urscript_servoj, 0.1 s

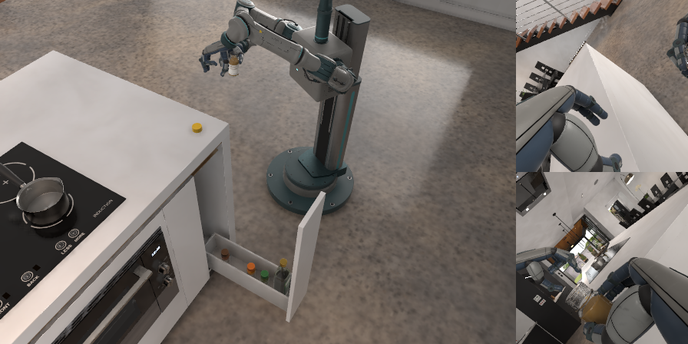R joints 113 66 85 137 11 39 -18, 494 4 1021, 27 96 -1, 96 -27 6, 35, tips 15 19 122, 22 69 123, 5 69 123, -12 69 119, -26 65 108. L joints 134 26 77 55 -30 -94 2, 619 107 1083, 19 14 -97, -59 81 0, 52, tips 15 -14 122, 24 -81 123, 6 -81 123, -9 -31 78, -19 -33 70. Torso joints 566. Camera 1124 1374 2006, -32 -59 -74, -88 48 1
servoj([1.9648, 1.1549, 1.4753, 2.3871, 0.1840, 0.6815, -0.3149]) # right
rq_move(159) # right
set_thumb([0.015, 0.019, 0.122]) # right
set_index([0.022, 0.069, 0.123]) # right
set_middle([0.005, 0.069, 0.123]) # right
set_ring([-0.012, 0.069, 0.119]) # right
set_little([-0.026, 0.065, 0.108]) # right
servoj([2.3317, 0.4490, 1.3523, 0.9593, -0.5175, -1.6445, 0.0430]) # left
rq_move(112) # left
set_thumb([0.015, -0.014, 0.122]) # left
set_index([0.024, -0.081, 0.123]) # left
set_middle([0.006, -0.081, 0.123]) # left
set_ring([-0.009, -0.031, 0.078]) # left
set_little([-0.019, -0.033, 0.070]) # left
set_torso([0.566])

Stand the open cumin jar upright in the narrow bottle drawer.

servoj([1.9669, 1.1545, 1.4755, 2.3871, 0.1866, 0.6828, -0.3163]) # right
rq_move(199) # right
set_thumb([0.019, 0.061, 0.104]) # right
set_index([0.020, 0.046, 0.116]) # right
set_middle([0.005, 0.055, 0.118]) # right
set_ring([-0.012, 0.061, 0.118]) # right
servoj([2.3834, 0.4894, 1.3735, 1.1130, -0.5105, -1.6332, 0.0760]) # left
set_little([-0.018, -0.033, 0.070]) # left
